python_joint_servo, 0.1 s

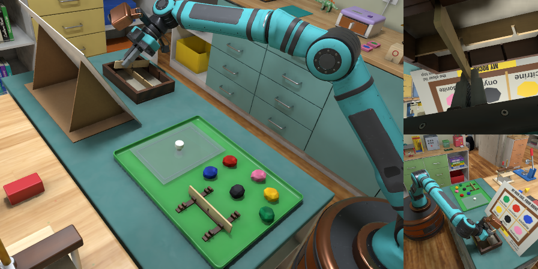R joints 43 42 57 50 71 -88, 923 -591 72, 66 38 -66, -52 86 -3, 3. Base. Camera 910 406 600, -22 -74 -63, -98 18 12
arm.servo_j([0.756, 0.735, 1.002, 0.872, 1.237, -1.544])
arm.gripper.move(0.003)
base.move(0.000, 0.000, 0.000)

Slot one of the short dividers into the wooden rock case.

arm.servo_j([0.745, 0.717, 1.021, 0.811, 1.185, -1.557])
arm.gripper.move(0.000)
